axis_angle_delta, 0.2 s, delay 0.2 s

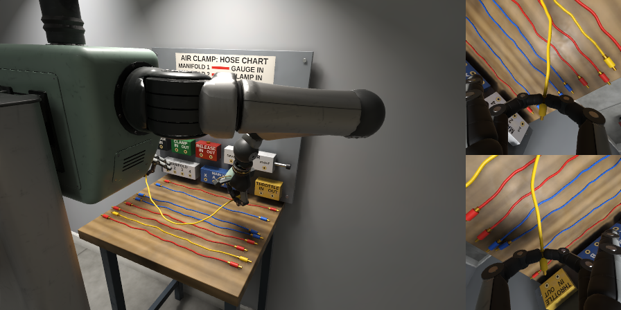R 437 -189 117, 24 24 -94, 48 82 33, 1, tips 0 -12 129, 23 96 135, 0 7 131, -23 96 135. L 414 188 136, 20 -20 -96, -64 72 -29, 1, tips 0 11 129, 23 -96 135, 0 -8 131, -23 -96 135. Base. Camera -295 -495 604, 85 37 -37, 41 -91 3

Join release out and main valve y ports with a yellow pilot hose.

right position: 6.9 5.0 -4.0; rotation: -0.01 -0.17 0.99 23.2; gripper: 0.0; thumb: 0.0 0.3 -0.2; index: 0.0 0.3 -0.3; middle: 0.0 -0.6 -0.3; ring: 0.0 0.3 -0.3
left position: 3.3 -4.0 2.2; rotation: -0.05 -0.12 -0.99 19.8; gripper: 0.0; thumb: 0.0 -0.3 -0.2; index: 0.0 -0.3 -0.3; middle: 0.0 0.6 -0.3; ring: 0.0 -0.3 -0.3
base: 0.0 0.0 0.0
